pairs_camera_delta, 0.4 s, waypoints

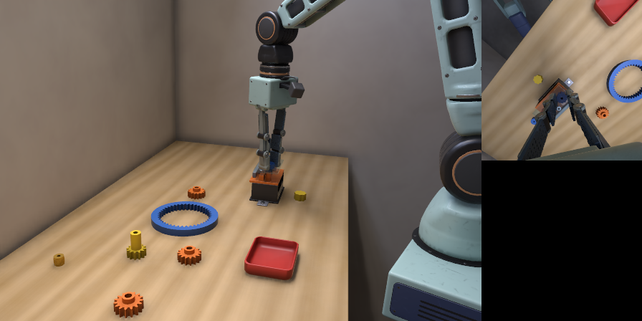R 66 -5 977, -3 95 31, -71 20 -67, 24. Base. Camera 397, 3 -95 -31

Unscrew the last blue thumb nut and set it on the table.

position x=-1 y=-1 z=+0 rotation rx=+1.7 ry=-49.0 rz=-15.9 grip=-24 | base forward=+0 left=+0 turn_left=+0.0
